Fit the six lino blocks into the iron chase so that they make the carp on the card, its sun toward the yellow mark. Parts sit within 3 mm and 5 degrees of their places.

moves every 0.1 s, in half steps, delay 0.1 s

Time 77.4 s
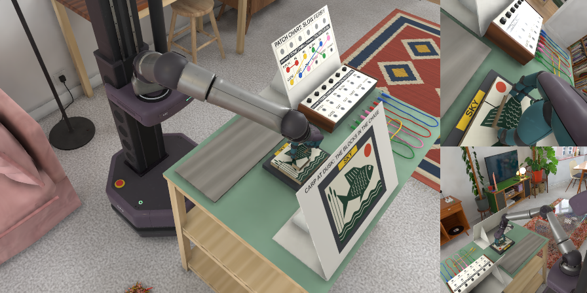C550 R568728442500600499570501571055t515510624i523579625m506580625r490542556l478541551e470652446

R498504500t500511499i500495499m500495499r500501500
Rt500504500i500498500m500498500
Rt500499500i500501500m500501500r500499500
Rt500497500i500503500m500503500r500499500
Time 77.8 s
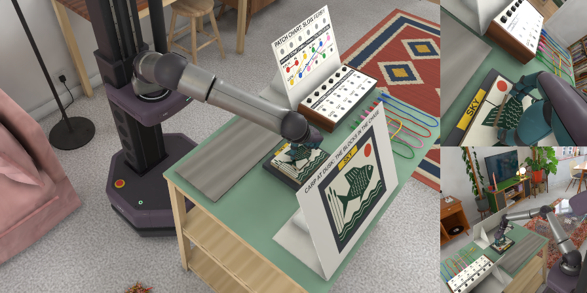C550 R568728442500600499570501571057t515509624i524580625m506581625r490542556l478541551e471652446

Rt500495500i500505500m500505500
hold
Rt500499500i500504500m500504500r500499502l501498502
Rt500501500r500499506l501498505
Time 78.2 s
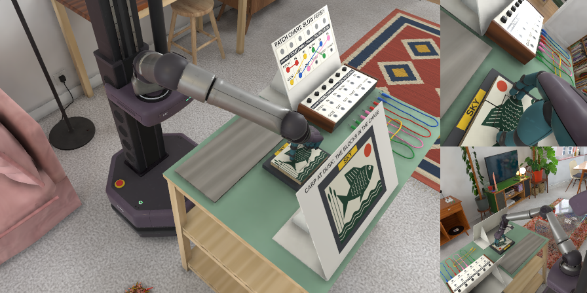C550 R568728442500600499570501571065t515505624i524585625m506585625r490542556l478541551e471652446

Ri500502500l501498505
R498490501t500501500
R498478500t500501500r500500502l500500502
R501458496r500500502l500500502
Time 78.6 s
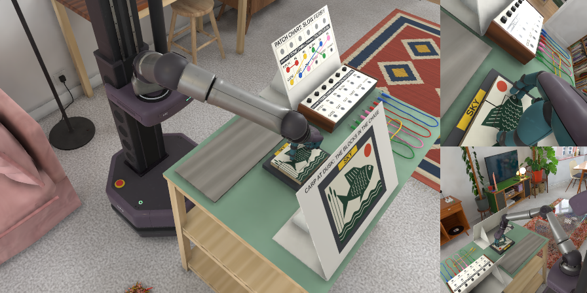C550 R568727442500600499570501571066t515506624i524587625m506587625r490540562l479539556e470652446

R504440491t500495500i500506500m500506500r500500502
R513420472t500486500i500512501m500514500r500500502l500500502
R523408454t500487500r500500502
R530402439i500508500
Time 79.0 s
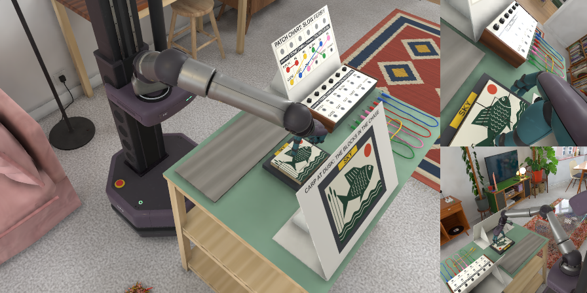C550 R570715438500600499570501571089t515494625i524598626m506598625r490540565l478539559e472651448

R531404435502500500500m500503500
R524424450
R514452466
R506476485
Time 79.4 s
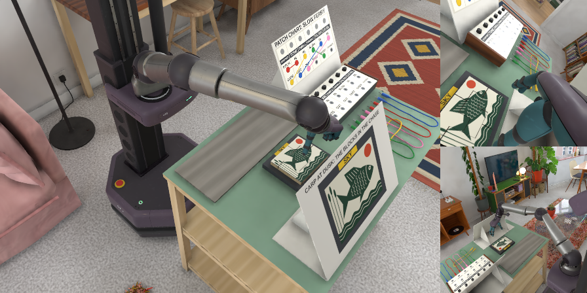C550 R575703430500600500570500571094t515492624i524601626m506601625r490540566l478539559e480655449

hold
hold
hold
hold
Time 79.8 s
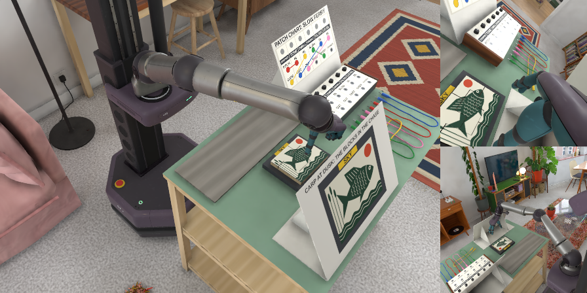C550 R575701428500600500570500571094t515493624i524601626m506601625r490540566l478539559e483657450

hold
hold
hold
hold
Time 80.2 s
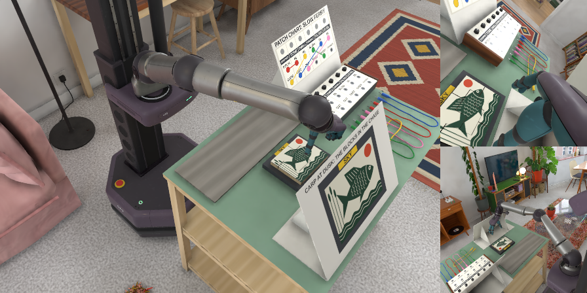C550 R575701428500600500570500571094t515493624i524601626m506601625r490540566l478539559e483657450

hold
hold
hold
hold
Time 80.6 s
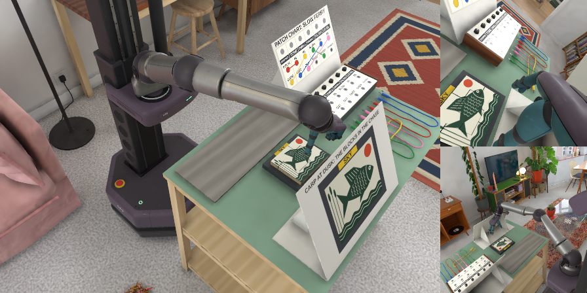C550 R575701428500600500570500571094t515493624i524601626m506601625r490540566l478539559e483657450

done
